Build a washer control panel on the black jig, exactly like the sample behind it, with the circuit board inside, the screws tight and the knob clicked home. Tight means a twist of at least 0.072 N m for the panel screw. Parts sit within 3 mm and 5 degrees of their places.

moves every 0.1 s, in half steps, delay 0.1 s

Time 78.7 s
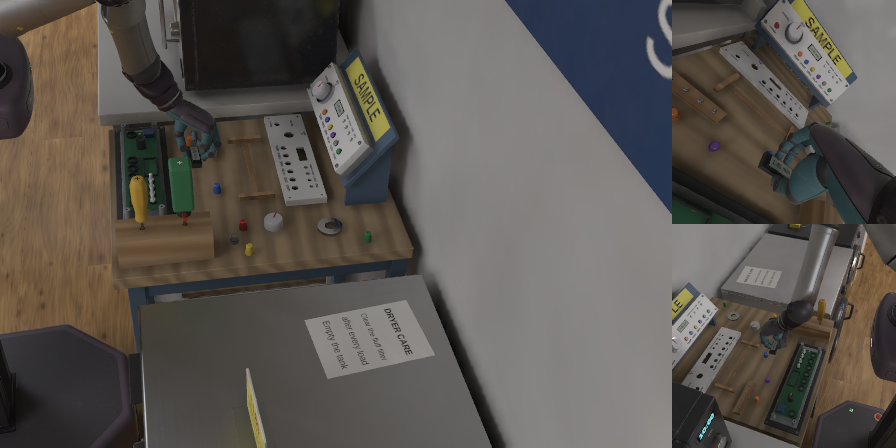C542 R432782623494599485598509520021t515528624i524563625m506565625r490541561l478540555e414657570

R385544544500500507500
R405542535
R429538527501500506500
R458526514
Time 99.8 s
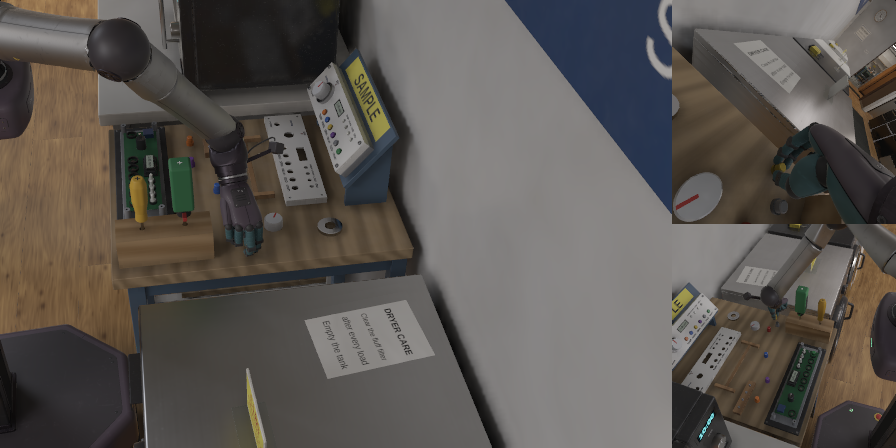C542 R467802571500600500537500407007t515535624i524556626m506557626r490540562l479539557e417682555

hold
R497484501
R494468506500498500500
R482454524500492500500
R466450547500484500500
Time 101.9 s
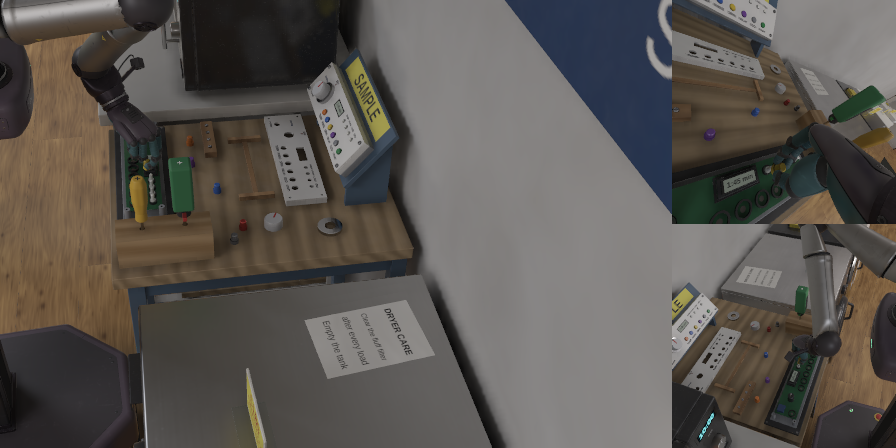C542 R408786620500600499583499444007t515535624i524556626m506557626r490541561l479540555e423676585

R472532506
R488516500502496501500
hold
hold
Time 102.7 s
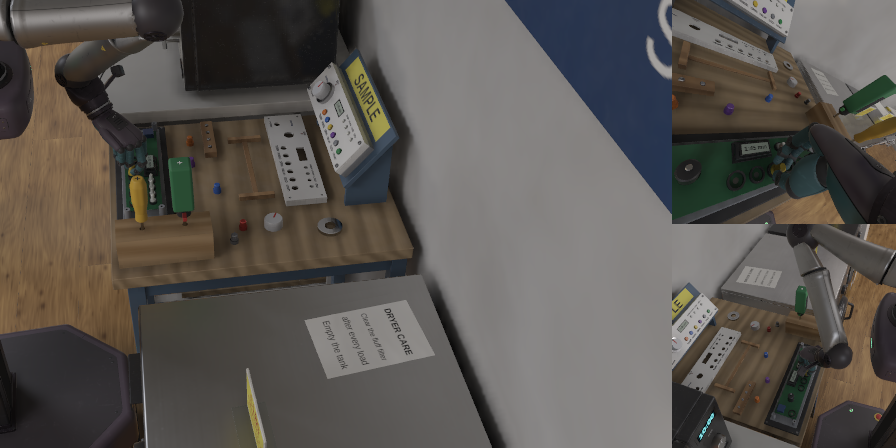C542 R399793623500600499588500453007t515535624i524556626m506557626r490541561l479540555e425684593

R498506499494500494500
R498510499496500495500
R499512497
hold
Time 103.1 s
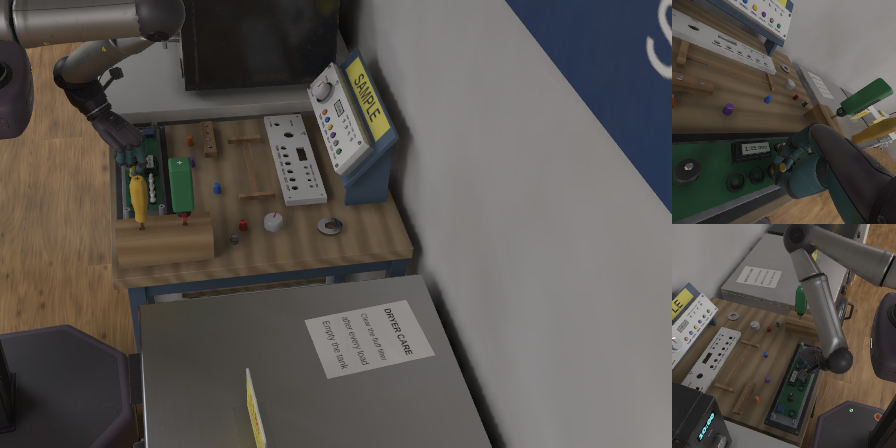C542 R399794623504600496588495453007t515535624i524556626m506557626r490541561l479540555e425687597

R498504499
hold
hold
hold
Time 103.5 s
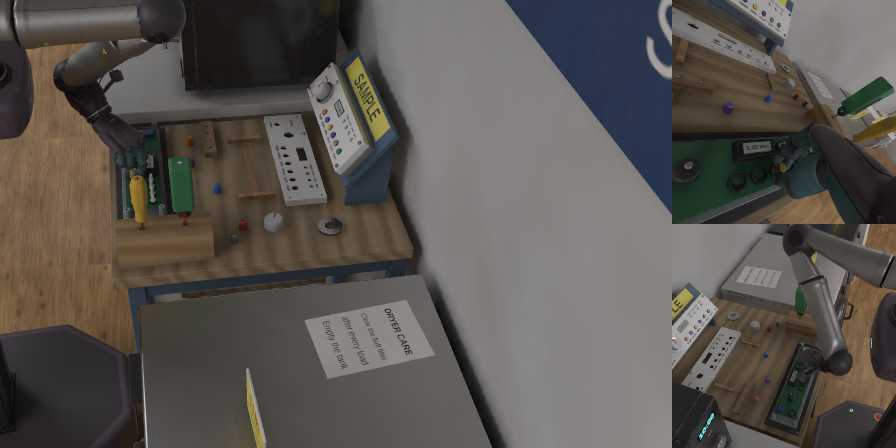C542 R399795623504600495588494453007t515535624i524556626m506557626r490541561l479540555e425688598

Rt500502499i500498499m500498499
Rt501500500i500499500m500499500
Rt500498500i500502500m500502500
Rt500496500i500505500m500505500
Rt500493500i501510500m500509500r500500501l500500501
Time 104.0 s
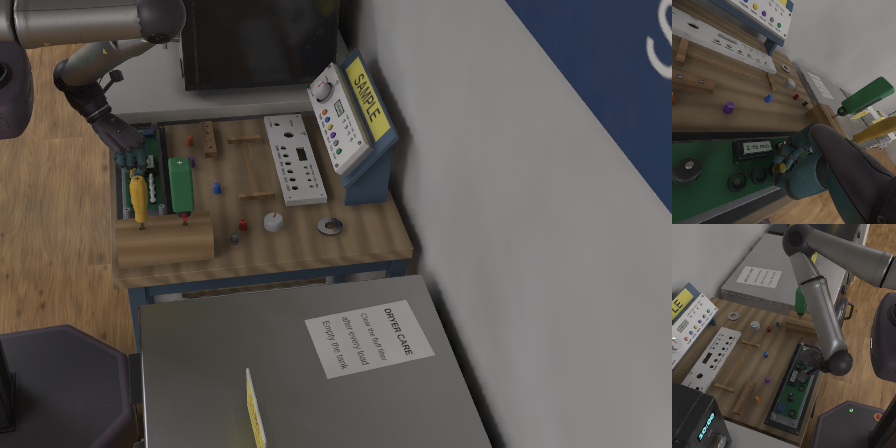C542 R399795623504600495588494453008t515534625i524556626m506558626r490541561l479540555e425688598

Rt500495500i500508500m500507500r500500502l500500502
Rt500498500m500503500r500499503
Ri499501500r500500502l500500502
R499492497r500500502
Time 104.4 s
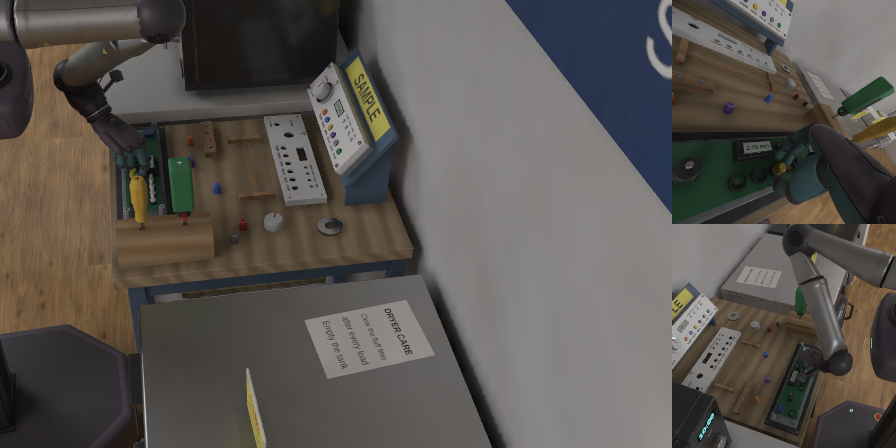C542 R399795623504600495588494453022t515528624i524565626m506565626r490541563l478540557e425688598

R499478497r500500502
R506468494l500500501e498470480
R516466489500496500500e498456468
R539470475502494501500t500498500i500502500m501502500l501499501e492442448
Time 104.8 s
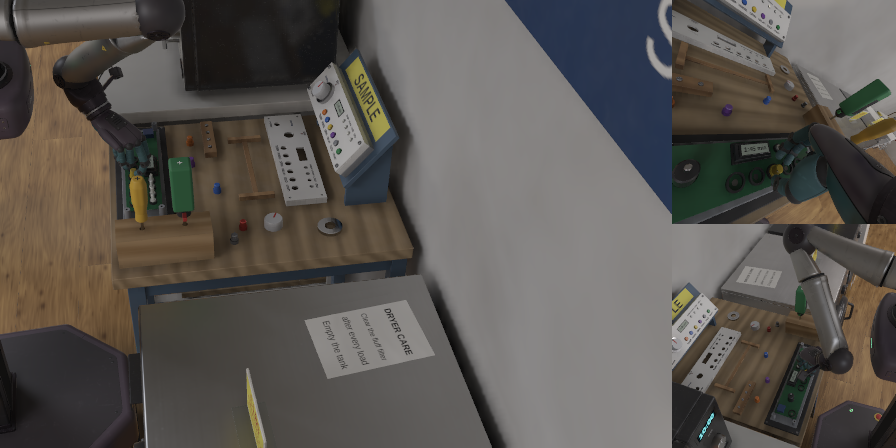C542 R400792623504600495588494453022t515528624i524565626m506565626r490540566l478540558e425685597

R568476462502488501500e486426423
R592482451502486501500i500501500
R604486442502484501500
R610490441503484502500
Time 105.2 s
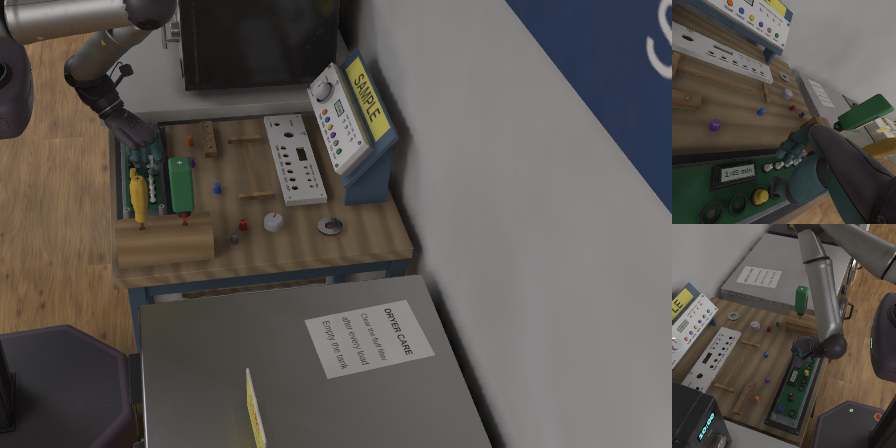C542 R410788617504600496591495458025t515527624i524567626m507567626r490540566l479539559e423674585

R611496439503482502500
R613500439502482501500e465450427
R612504437502482501500
R612506440502482501500
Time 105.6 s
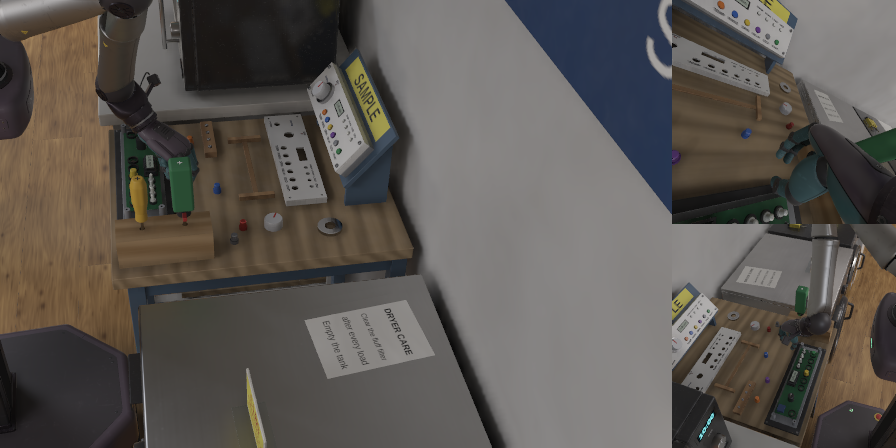C542 R429788607502600498594497467025t515526624i524567626m507567626r490540566l479539559e417662572

R611510442503482502500
R610516441502484501500
R606524443502484501500e495516466
R589532452502486501500e503530472
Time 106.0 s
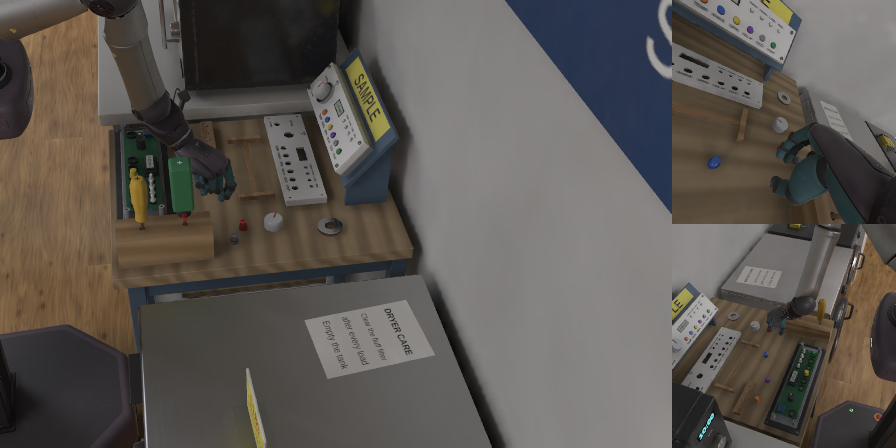C542 R449790597501600499597499478025t515526624i524567626m507567626r490540566l479539559e413659564

R563536464502488501500e508538476
R536532480e508534486
R515520491500496500500e505522492
hold
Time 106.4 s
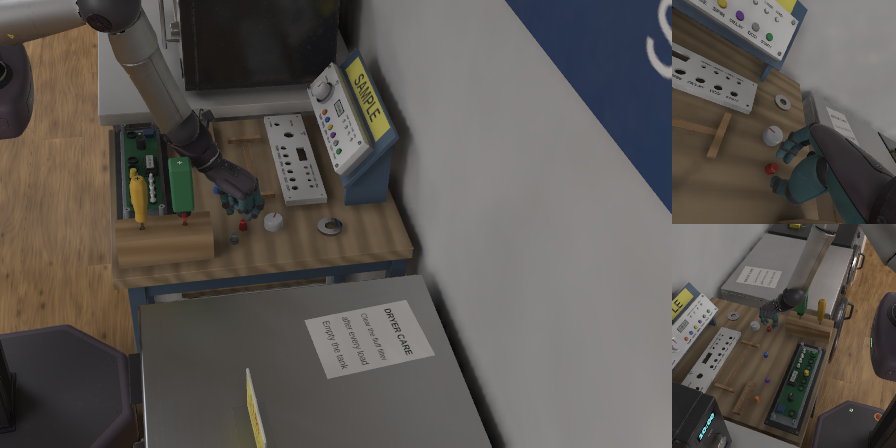C542 R462796590500600500599500485025t515526624i524567626m507567626r490540566l479539559e414664560

hold
hold
R499504502
R500512504
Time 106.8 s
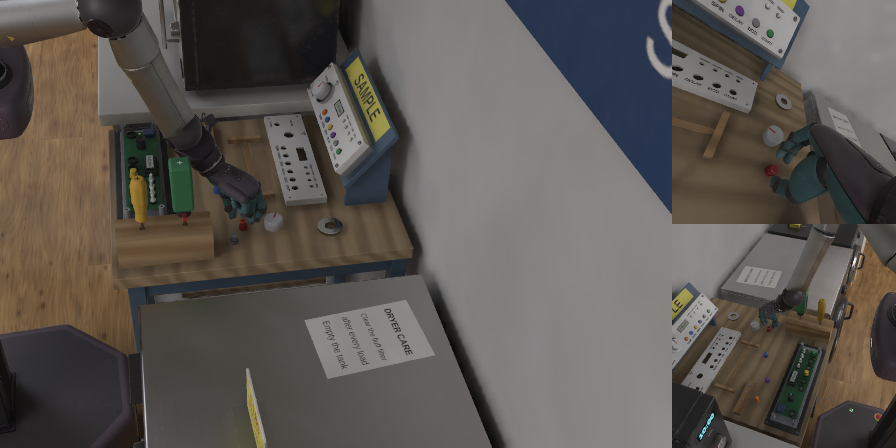C542 R462797590500600500599500485025t515526624i524567626m507567626r490540566l479539559e414665559

R500522504
R499528502
R497522501
hold
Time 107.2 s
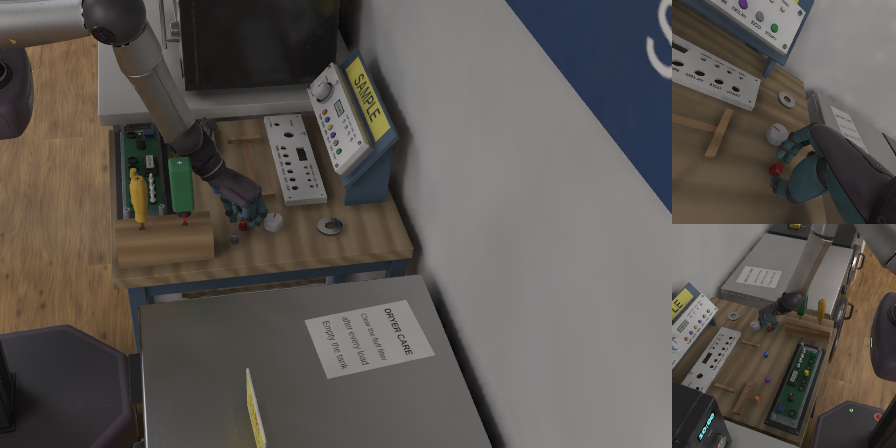C542 R463801590500600500599500486025t515526624i524567626m507567626r490540566l479539559e415669559

hold
Rt500506500i500494500m500494500
hold
Ri500494500m500493500
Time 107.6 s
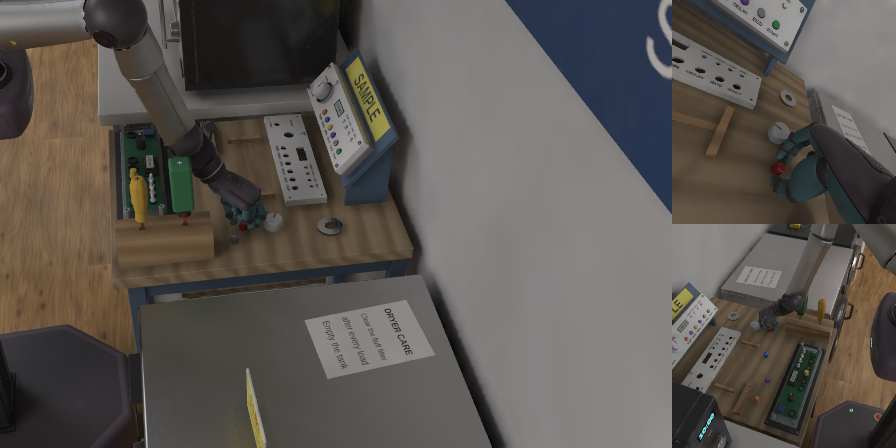C542 R462802590500600500599500486020t515529625i524564626m507564626r490540566l479539559e416670559

Rt500505500i500493499m500493499
Rt500504500i500494500m500493500
Rt500505500i500494500m500494500
Rt500500499i500495500m499499500
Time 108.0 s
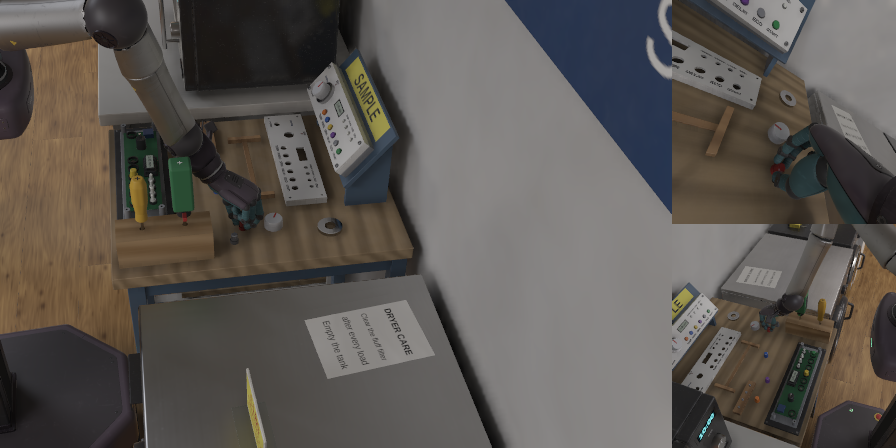C542 R462802590500600500599500485009t515533625i524557626m507557626r490540566l479539559e416670559

Rt500506498i500498499m499497498r500500499
Rr500500497l500500498
Rt501508498i499499499m500496498
Rt501506499r500500497l500500497
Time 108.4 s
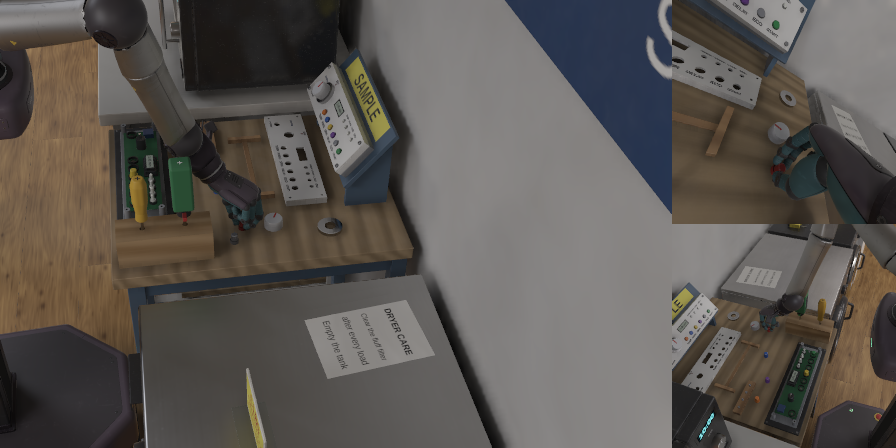C542 R462802590500600500599500485007t515534624i524555626m506557626r490540564l479539558e416670559

Rr500501498
hold
hold
R497482501
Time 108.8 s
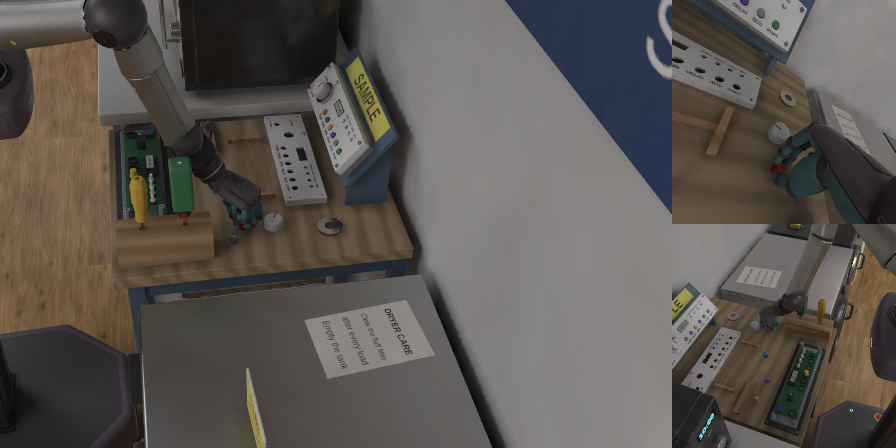C542 R462802590500600500599500485007t515534625i524556626m506557626r490541562l479539556e416670559

R494464506501498498500t500506499i499497499r500501499l500501499
R475442525501494498500
R454432544500492500500
R430432567500490500500e483438527
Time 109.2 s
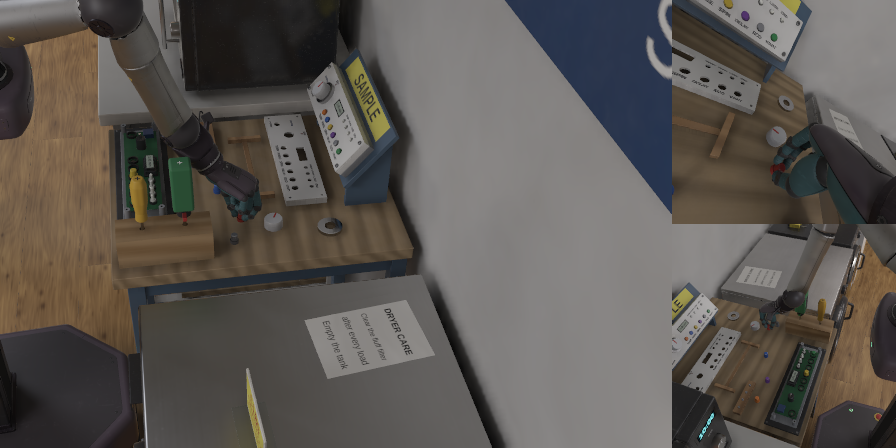C542 R460795593500600500599500487007t515534625i523556626m506557626r490541561l478540555e414665560

R416442582500488500500e488448535
R409452590500488500500e495462539
R407460593499488502500e501472548
R404468594499488502500
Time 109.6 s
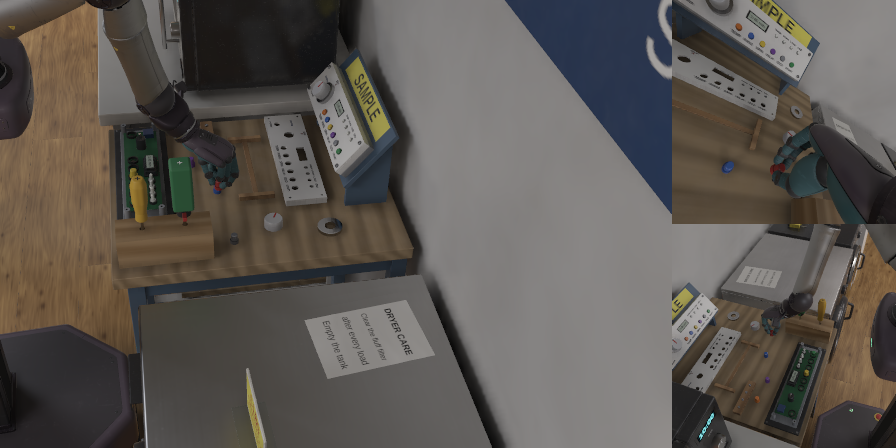C542 R447785607501600500600499494007t515534625i523556626m506557626r490542561l478540555e412656565

R402472594499488502500
R401478596500486500500
R401482596500486500500e516506573
R401488596500488500500t499506498i500497499e520518578
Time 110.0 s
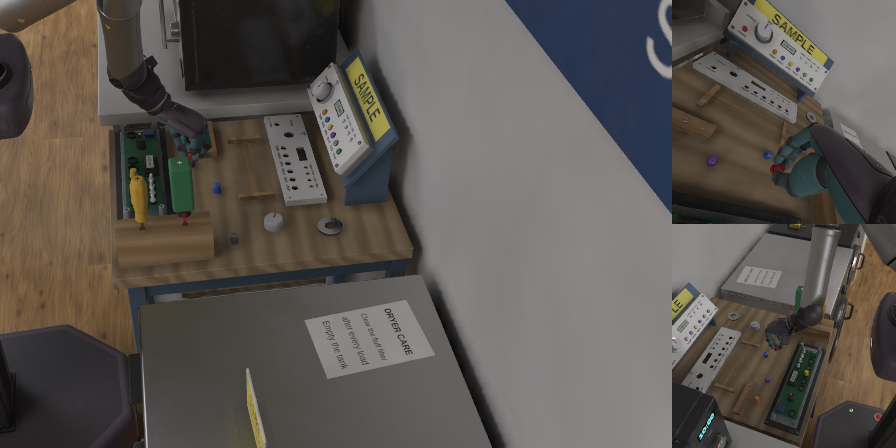C542 R430781623500600500600500501007t515534625i523556626m506557626r490542561l478540555e413653576

R401492596500488500500e521526588
R401496596500488500500e520532597
R402502597500488500500e516540607
R401512596501488503500e512550613
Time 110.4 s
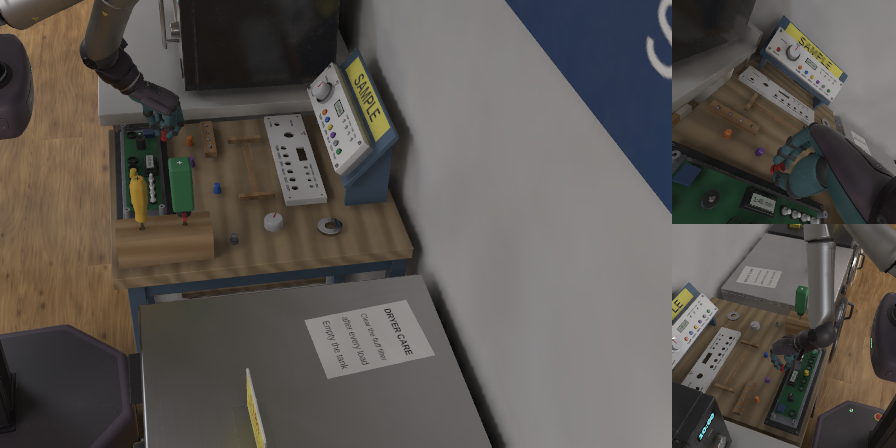C542 R413779640501600500600499509007t515534625i524556626m506557626r490542561l478540555e417657591

R403522595502488501500e509560618
R410536588500488500500e504572618
R420550575500488500500e499580608
R441558553500490500500e494580586
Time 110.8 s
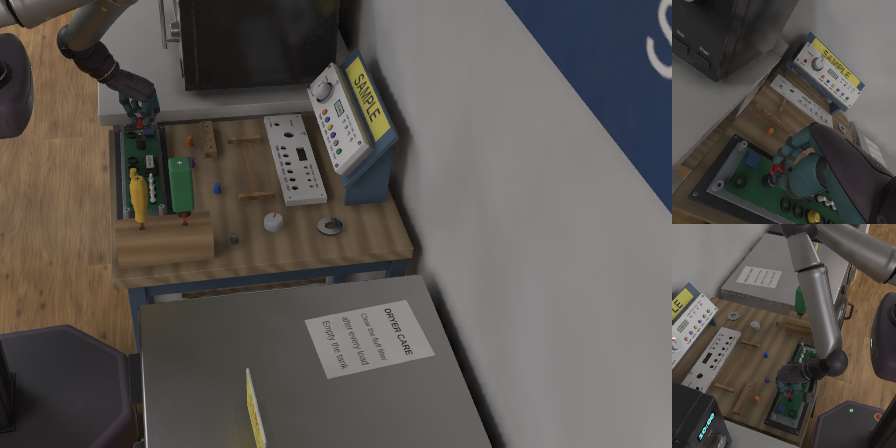C542 R397784657500600500599500516007t515534625i524556626m506557626r490542561l478540555e419667611

R464556532500492500500
R483538513
R493518503
hold
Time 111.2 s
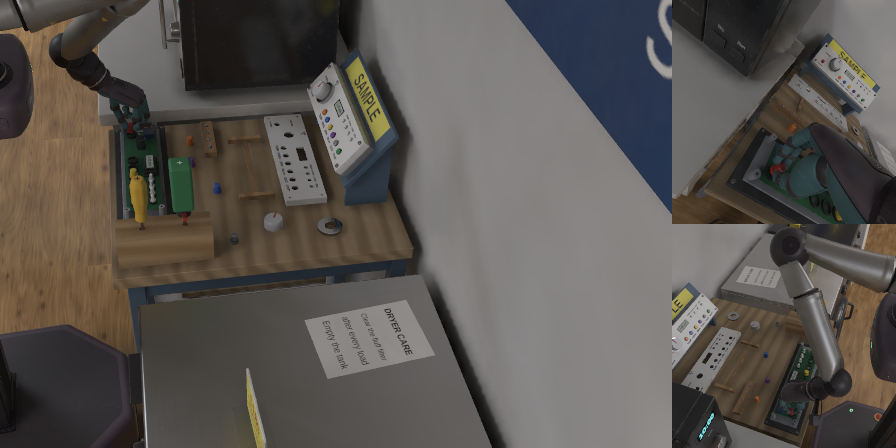C542 R391793663500600499598500520007t515534625i524556626m506557626r490542561l478540555e418678623

hold
hold
R498498496498500492500
R494498494497500486500
R493500496497500486500
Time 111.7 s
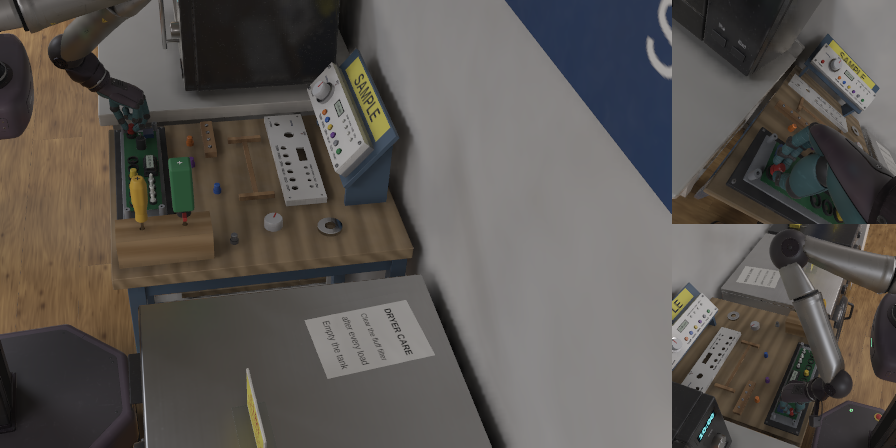C542 R391793663502600499598498520007t515534625i524556626m506557626r490542561l478540555e418679624

R495502497
R499506497
R499508497
R499510497
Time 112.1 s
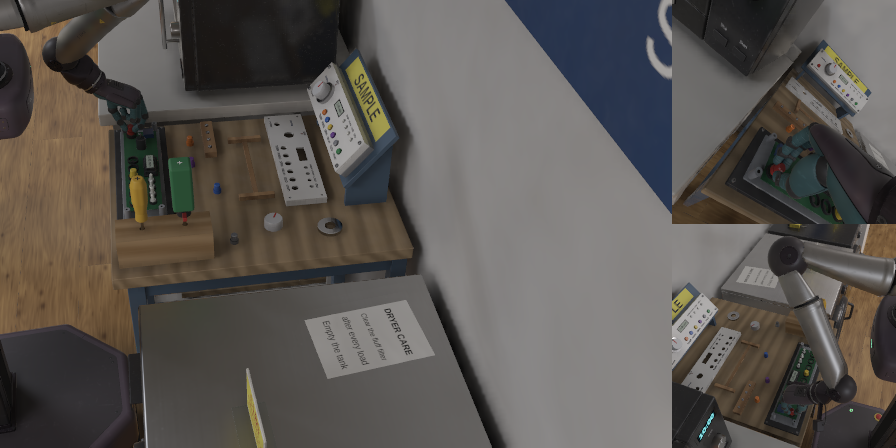C542 R391794662507600498598494520007t515534625i524556626m506557626r490542561l478540555e416681628

R498510499
hold
hold
hold
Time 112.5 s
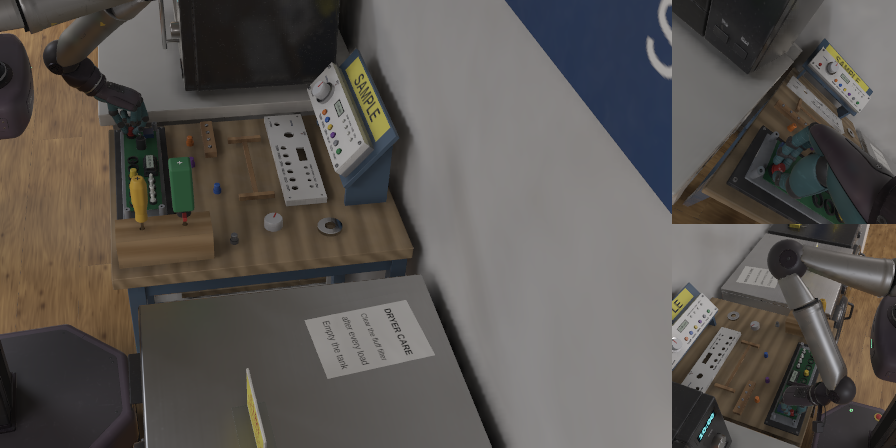C542 R391795662507600498598493520007t515534625i524556626m506557626r490542561l478540555e416683629

hold
hold
R498500496
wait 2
Rt500503499i499498499m500498499
R499500497t500499500i500499500m500500501
Rt500498500i500502500m500502500
Rt500496500i500505500m500505500
R499500497t500492500i501511500m500510499r500500501l500500501
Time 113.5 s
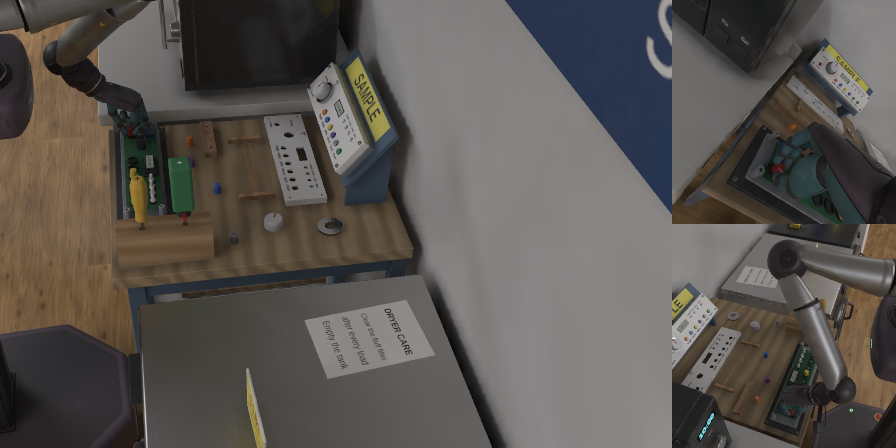C542 R391795662507600498598494520009t515533625i524556626m507557627r490542561l478540555e416683629

Rt500495500i500509500m500508499r500499503l500500502
Rt500498500i500505500m500504499r500498503
Rr500499503l500500502
R499490497m500499500
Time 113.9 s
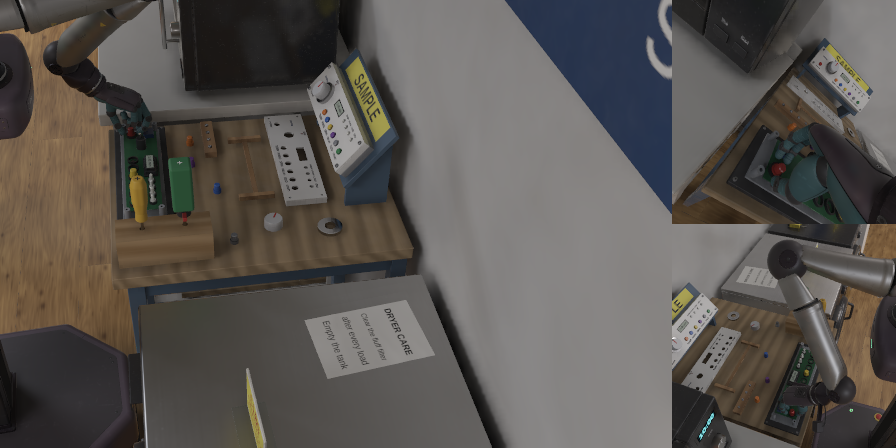C542 R391795662507600498598494520024t515527625i524566626m507566625r490541563l478540557e416683629

R499476497r500500502l500500501
R504462490500502500500l500500501
R514454478497506501500
R533454455497512501500t500499500i500501500m500501500l501499502e514448443
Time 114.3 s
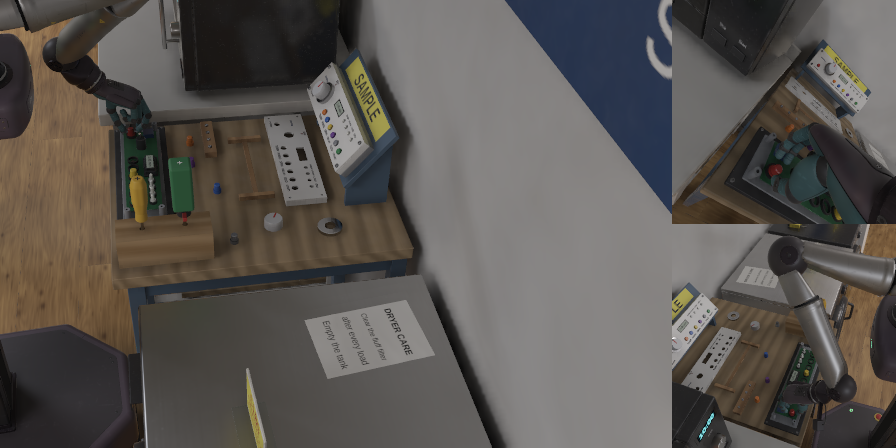C542 R391792662507600498598494520022t515528625i524566626m506565625r490540566l478540558e416680628

R557458432497516501500l501499501e518442417
R572464410497520501500e518438398
R579470399494522501500m500501500e511438391
R581476395494524501500e504442392
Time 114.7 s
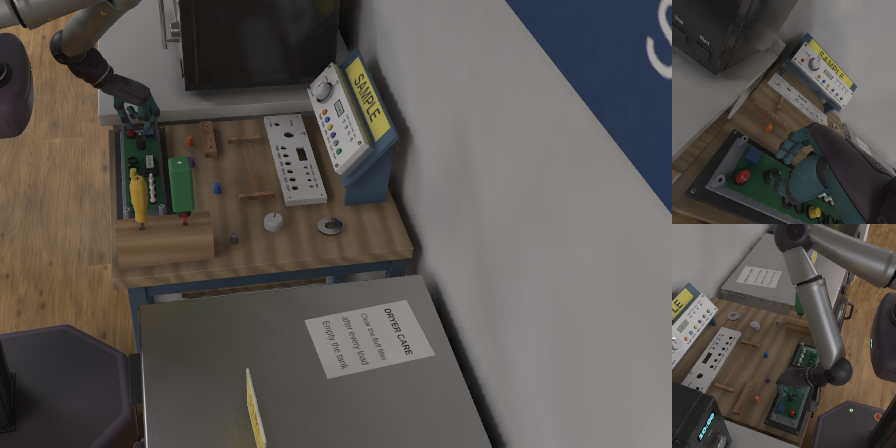C542 R399785652506600496599494512024t515527625i524566626m507566625r490540566l479539559e419670615

R583480396494524501500e496444392
R583484396496524502500e489448397
R584488395496524502500e483452402
R585492393496524502500e480456407
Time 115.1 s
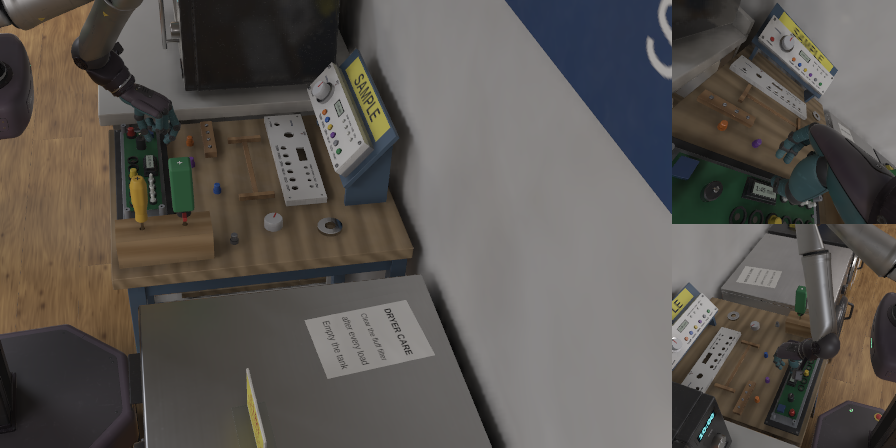C542 R414782634504600492600496498025t515527625i524566626m507567625r490540566l479539559e418661597

R585496393494524501500e478464418
R584498395494524501500e479470428
R584502395496524502500e479476435
R584506395496524502500e482484442
